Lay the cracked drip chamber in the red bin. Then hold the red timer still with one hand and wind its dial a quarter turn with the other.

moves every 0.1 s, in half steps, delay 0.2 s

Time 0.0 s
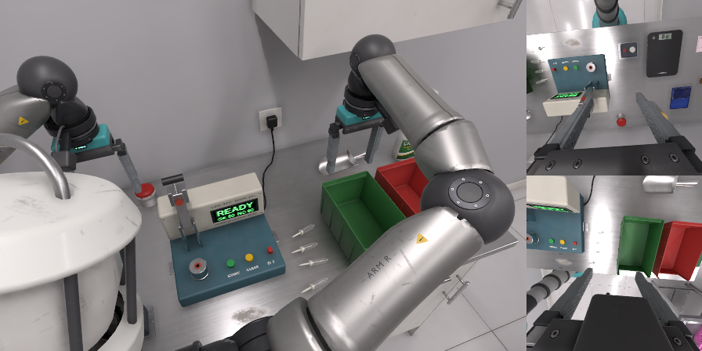C545 R541621372500600501595500531080e555575307 L424615348501600499405500469080e381584306

hold
R500504500 L500504500
R500516500e500516500 L500516500e500516500
R500532500e500534500 L500532500e500532500
R500546500e502544500 L500544500e500544500
R500550500e502546498 L500550500e498546500
R500550500e502546498 L500550500e498546500
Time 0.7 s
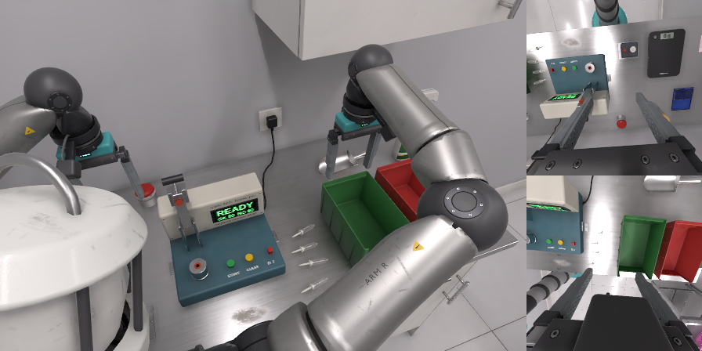C545 R541626372500600501595500531080e555579307 L424620348501600499405500469080e381588306

R500544500e500542500 L500544500e500544500
R500542500e500542500 L500542500e500542500
R500540500e500542500 L500540500e500542500
R500540500e500540500 L500540500e500540500
R500536500e498538500 L500538500e502538500
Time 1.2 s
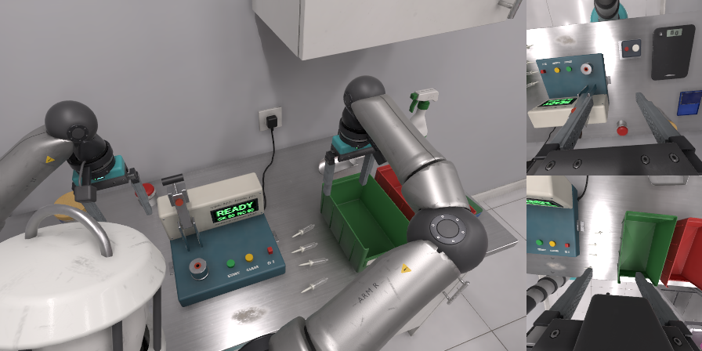C545 R541638372500600501595500531080e555592307 L424632348501600499405500469080e381601306

R500528500e496534501 L500528500e504534499
L500512500
hold
hold
hold
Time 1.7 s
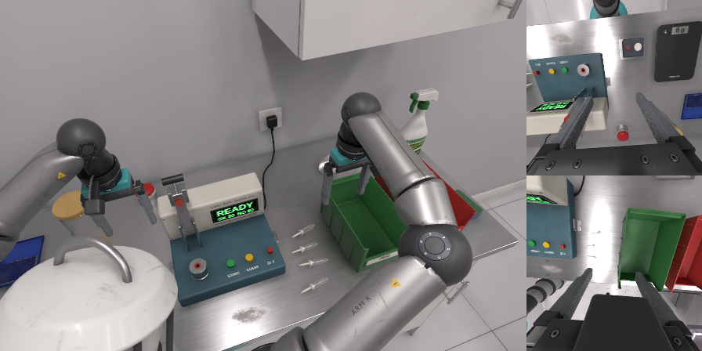C545 R541646372500600501595500531080e555601307 L424640348501600499405500469080e381610306

hold
R498506500500506500460
R496510497500514500460
R496514497500522500460
R496516497500530500467
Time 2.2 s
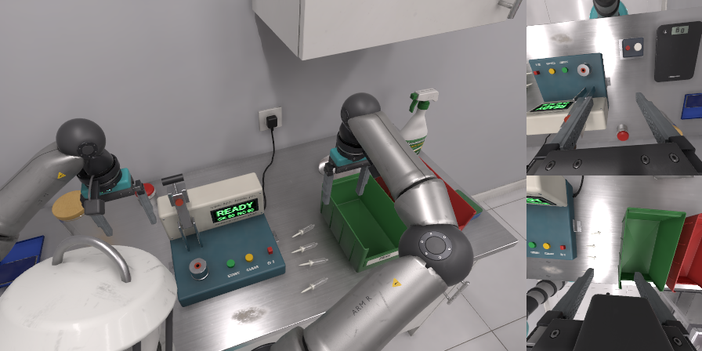C545 R541646371500600501596500528071e555600307 L424641348501600499405500469080e381610306

R494518497500534500500
R493520495500536500500
R493522495500538500500
R495522495500538500500
R494522497500538500500
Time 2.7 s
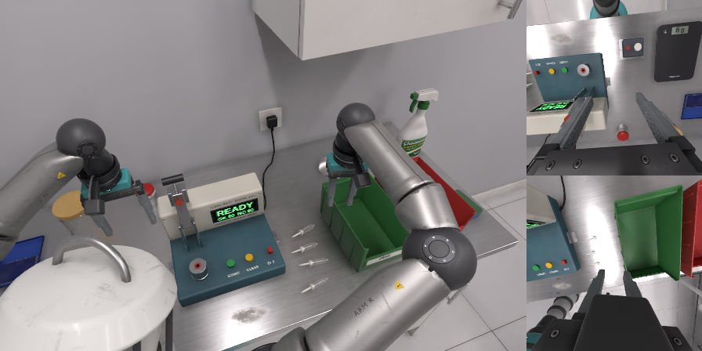C545 R540651370500600501600500498034e556602306 L424641348501600499405500469080e381610306

R494522497500538500500
R493522495500538500500
R493520495500538500500
R495520495500538500500
R494522497500538500500
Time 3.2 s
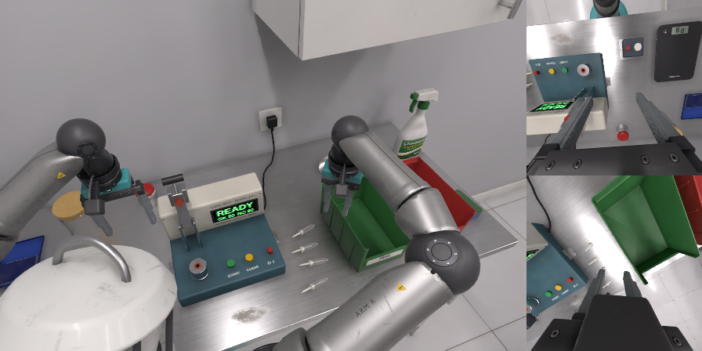C545 R538657369500600501594500465034e557603305 L424641348501600499405500469080e381610306

R492522497500536500500
R492520497500536500500
R495520495500538500500
R495522495500538500500
R493522495500538500500
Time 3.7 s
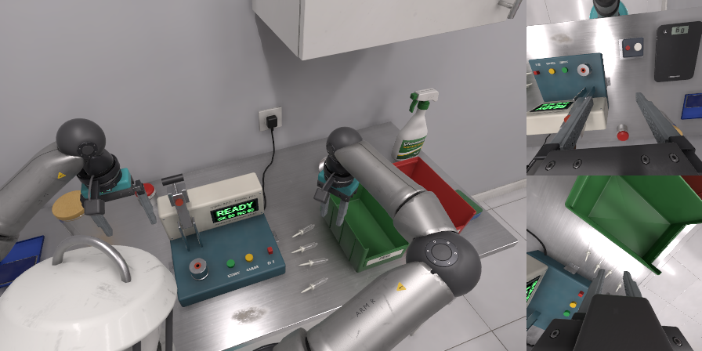C545 R536663368501600500573500432034e558604304 L424641348501600499405500469080e381610306

R492522497500538500500
R495522495500538500500
R495528495500536502500
R494548497500534502500
R494570497500528500500
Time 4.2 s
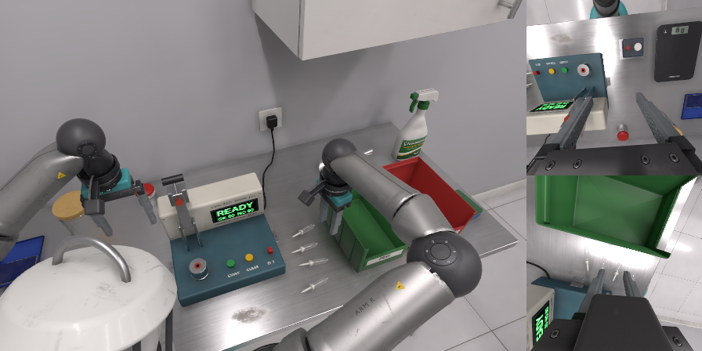C545 R534670367500600500543500410034e558604304 L424641348501600499405500469080e381610306

R496578497500518500500
R498576498500508500500
R500560500
R500542500
R498520500
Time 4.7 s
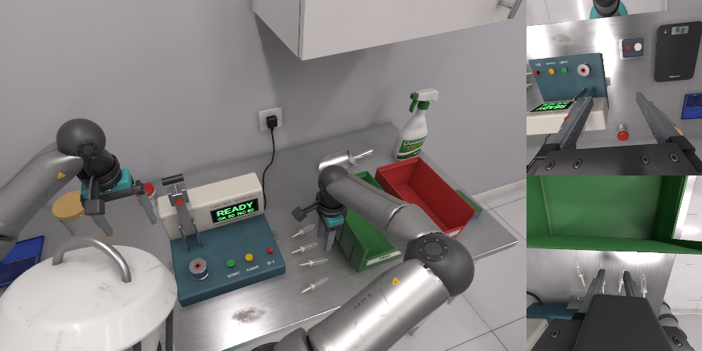C545 R533687366500600499526499403034e559609307 L424641348501600499405500469080e381610306

hold
hold
hold
R499500510503496496500
R493500521503492492500
R488498533506488489500
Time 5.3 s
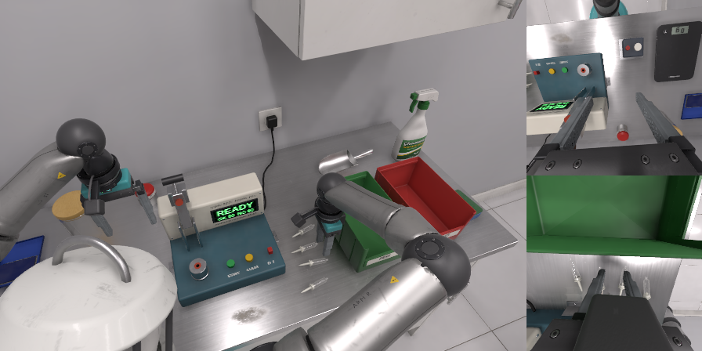C545 R533692366500600500526500404034e559611308 L424641348501600499405500469080e381610306

R483498540506482485500
R480498548509478481500
R477498553509478481500
R480496548508480483500
R483496540508482485500
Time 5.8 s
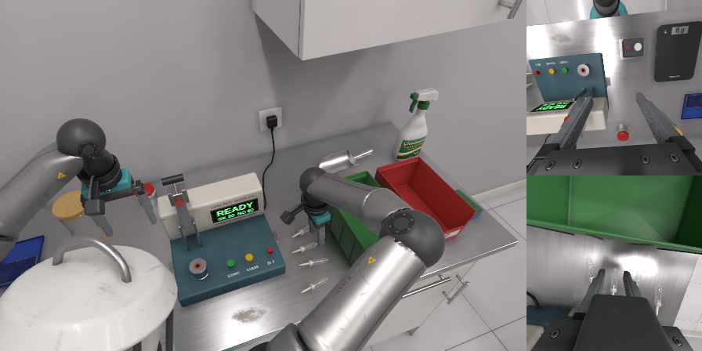C545 R530692374510599505538500407034e550606317 L424641348501600499405500469080e381610306

R486498530506486489500
R491498521503492492500
R496500512503496496500
hold
hold
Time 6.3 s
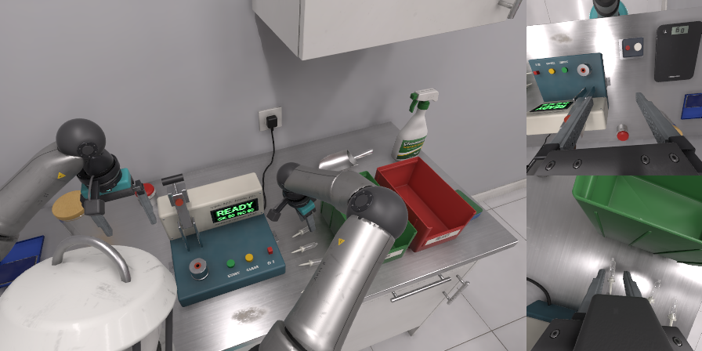C545 R525691385523596513552500415034e540602325 L424641348501600499405500469080e381610306

hold
hold
hold
R502500498
hold
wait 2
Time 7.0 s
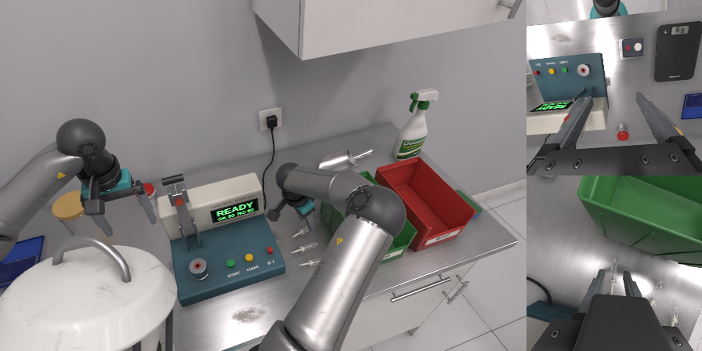C545 R525691386524596515553500415034e540602325 L424641348501600499405500469080e381610306

R500510500
R500520500
R500526502500498500500
R498528502
R498526500
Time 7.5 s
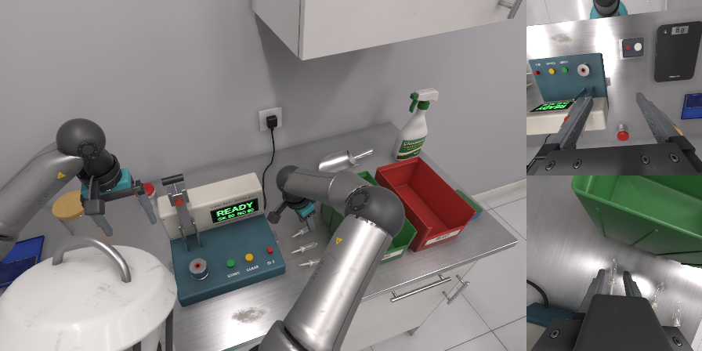C545 R525694386524596515553500415034e540603326 L424641348501600499405500469080e381610306

R500520500
R500510500
hold
hold
R500500500500500500475
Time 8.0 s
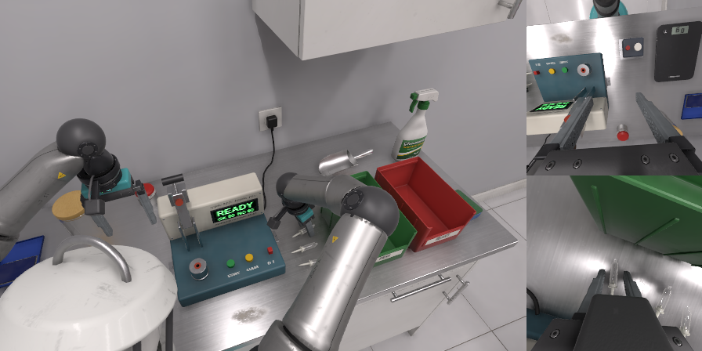C545 R525699386523596515554500416034e539606328 L424641348501600499405500469080e381610306

hold
hold
hold
hold
hold
R500498500
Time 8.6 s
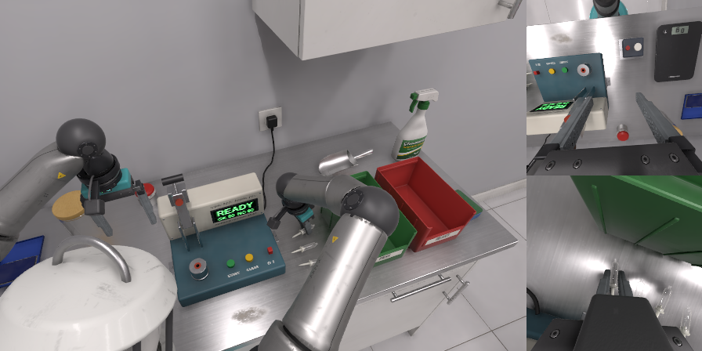C545 R525699386523596515554500416013e539606328 L424641348501600499405500469080e381610306

R500482500500500500496
R500462500
R500440500
R500422500
R500408500
R500402500
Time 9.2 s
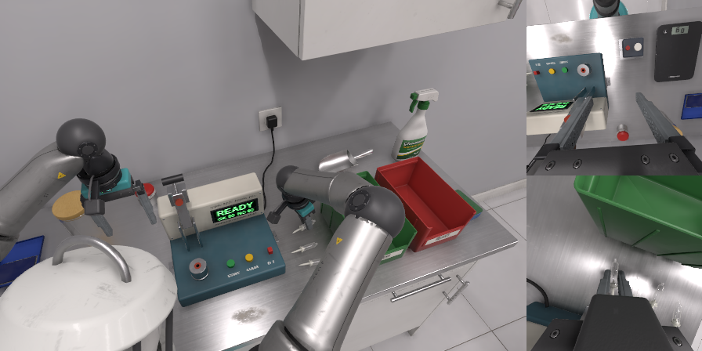C545 R525694386523596515554500416012e540602325 L424641348501600499405500469080e381610306

R500408500
R500420502
R500442500
R500462500
R500482502
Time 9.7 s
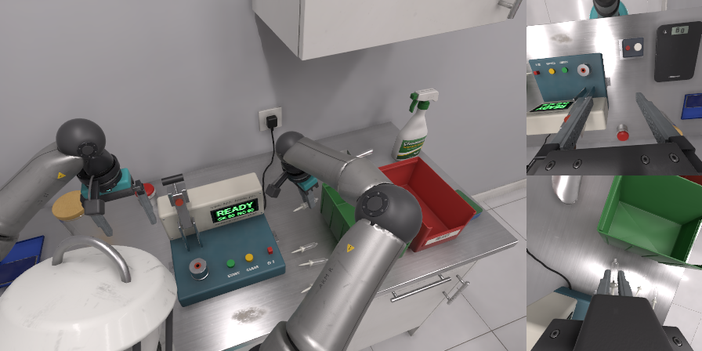C545 R525667386523596515554500416012e541594318 L424641348501600499405500469080e381610306

hold
hold
hold
hold
hold
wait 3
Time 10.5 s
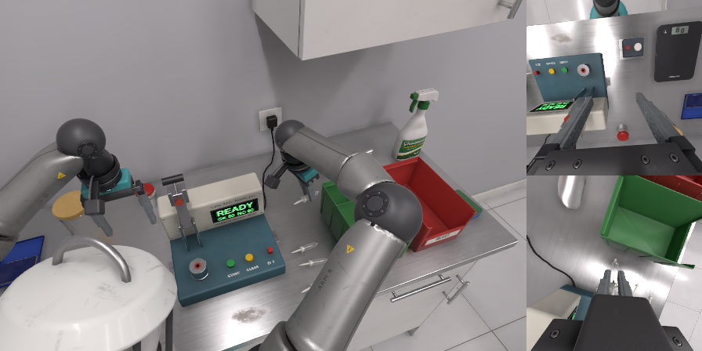C545 R525662386523596515554500416012e540593318 L424641348501600499405500469080e381610306

R518500500500498500500 L500502502501494496500
R538500499502494498500 L499506506501488492500e487500492
R563498500504490499500 L499512508504484488500e478496485
R583498501503488496500 L499516508504478484500e470496480
R597498501503488494500 L498518512505474480500e466502479
R605498500505486493500e545528464 L496518514505470480500e464512481
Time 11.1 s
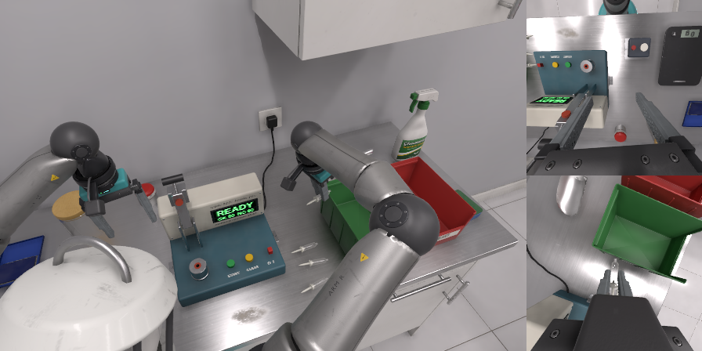C545 R535661386523596518559501419012e546595314 L423643350507600501409507459080e379609304

R607498500505486495500e543532463 L496520514505470480500
R607496500505486495500e538536469 L498520514505470478500
R607498502505486493500e532536472 L496518516505470478500
R607498500505484493500e527536475 L496518516507470479500
R607496500505484495500 L496518516507472479500
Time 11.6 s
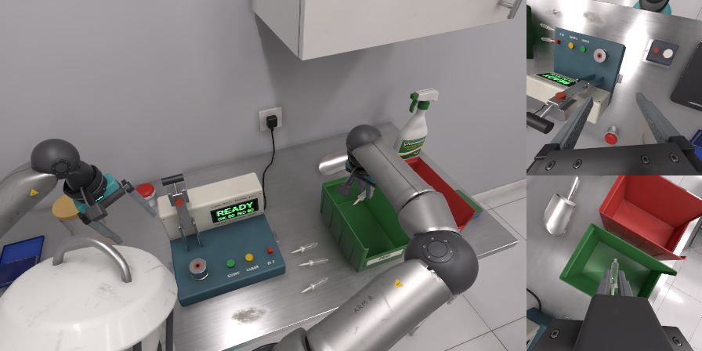C545 R564661387525594525569501428012e558605305 L423648353525596510427526436080e369613299

R605496502505486495500 L496518514505472478500e472536484
R607498502505486493500 L496520516505470480500
R607498500505486493500 L496518516505470480500
R603500499505486495500 L496516516505472480500
R597506501505486495500 L494516515505472480500
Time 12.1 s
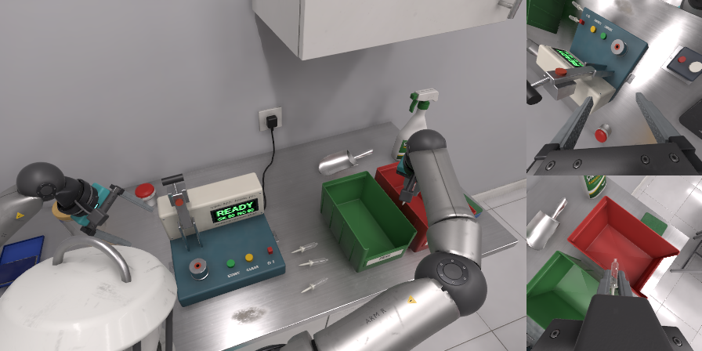C545 R594660387525591534579501439012e563614302 L422653357538589525455541421080e361622294

R578536502505488495500 L494518515505472480500
R558568504505492495500 L494518515505472478500
R534592502 L494518515505470478500
R512600502 L492518515505470478500
R500592502 L492516515505470480500
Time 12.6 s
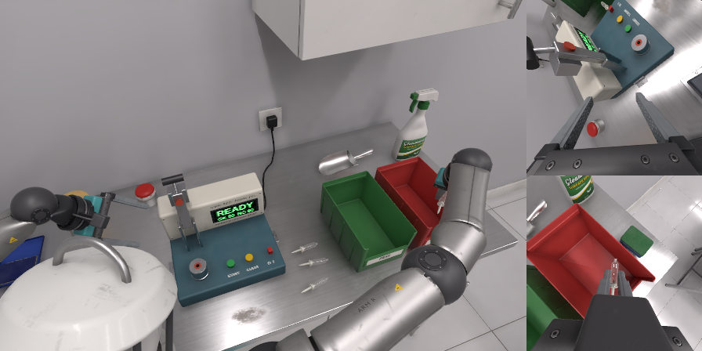C545 R615671388525588539585500447012e562620308 L420658362545580540487550415080e355629287

R498582500 L492516515505470480500
R498560500 L492518517507472479500
R500544500 L490518517507470479500
R500532500 L489516521505470478500
R500526500500498500514 L486514528503472478500
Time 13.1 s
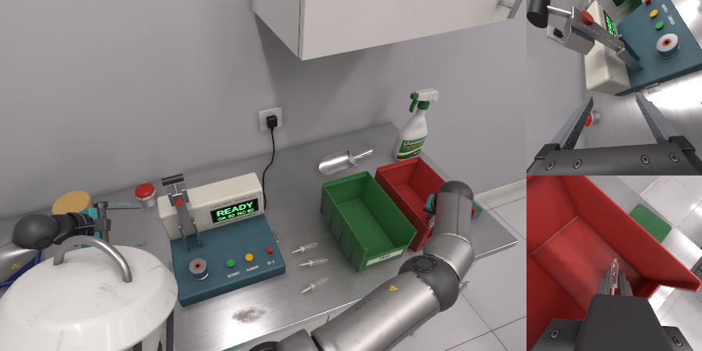C545 R616691388525588540585500447012e563628309 L418662365546570556518554418080e350635281

R500516500 L483514534501472478500
R500504500500500500500 L479512540501472476500
L478512544501472476500
L476512543501472476500e505518505
L476512543501472476500e507518507
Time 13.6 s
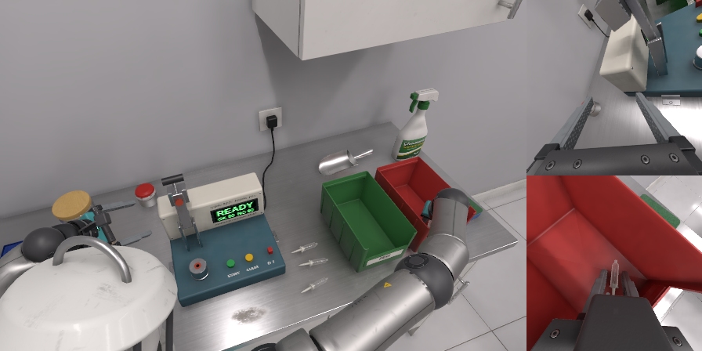C545 R616697388525588540585500447026e562630310 L413667375541558571554547430080e350641279

L476512543501472478500e509522509
R500488502 L476512545501472476500e511528509
R500470502 L476512543501472476500e513530510
R498448500 L474512543501470476500e516528514
R498434498e505474491 L474514543501472476500
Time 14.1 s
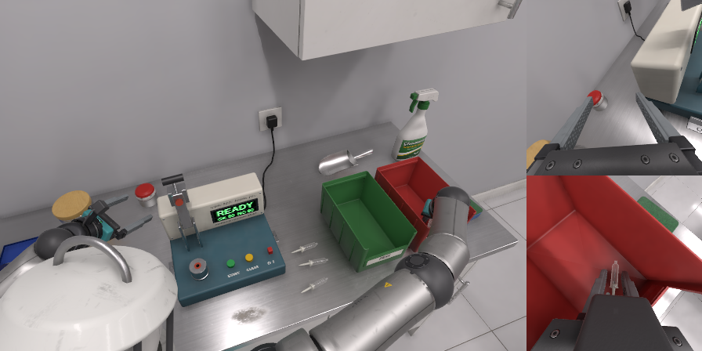C545 R616695388525588540585500447026e562630310 L406670387533549581579532449080e352647281

R500420500 L474512543501472476500
R500410502 L474512543501472478500
R500416500 L474514543501472478500
R500426500 L474516541501472476500
R500444500 L479532534501476480500
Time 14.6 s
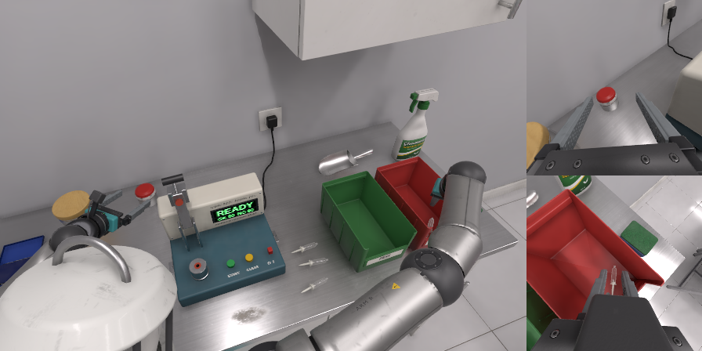C545 R616674388525588540585500447026e562623309 L399674399520542589595513472080e357655286

R500462500 L485548524502482488500
R500482500 L492548513501490494500
R500494500 L497540504
L498522500
hold
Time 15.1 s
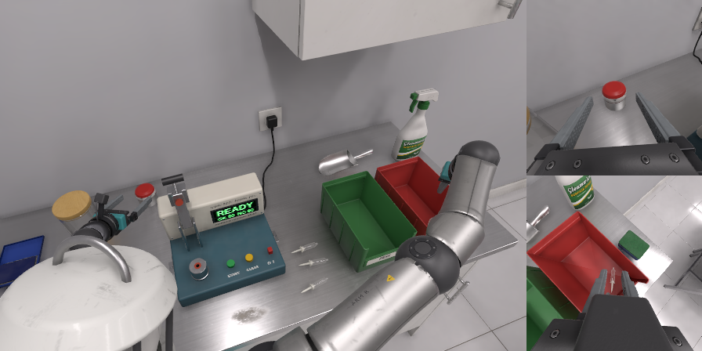C545 R616663388525588540585500447026e559617311 L395684406510540591599500489080e364665289

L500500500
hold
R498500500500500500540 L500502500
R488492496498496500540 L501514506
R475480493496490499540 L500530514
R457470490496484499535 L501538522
